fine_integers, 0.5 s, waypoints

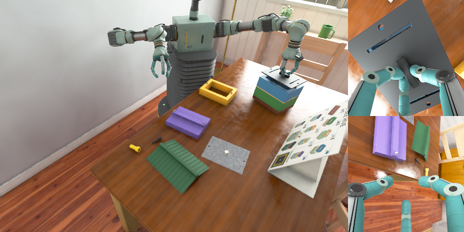R 504 -326 202, 76 -7 -64, 28 -87 42, 50, tips 0 -33 146, 28 17 146, -28 17 146. L 642 360 207, 15 0 -99, 32 -95 5, 10, tips 0 16 145, 7 -8 143, -8 -8 143. Base. Camera 1487 -518 807, -71 19 -68, 24 97 3
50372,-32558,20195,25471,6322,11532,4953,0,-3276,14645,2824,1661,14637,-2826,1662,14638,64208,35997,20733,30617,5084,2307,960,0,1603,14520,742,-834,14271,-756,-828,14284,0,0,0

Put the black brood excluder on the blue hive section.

50366,-32564,20198,25455,6327,11530,5009,0,-3345,14691,2878,1699,14691,-2879,1699,14692,64208,35948,19872,30584,4945,2400,0,0,-174,13578,-641,376,13175,689,431,13128,18,-6,-1
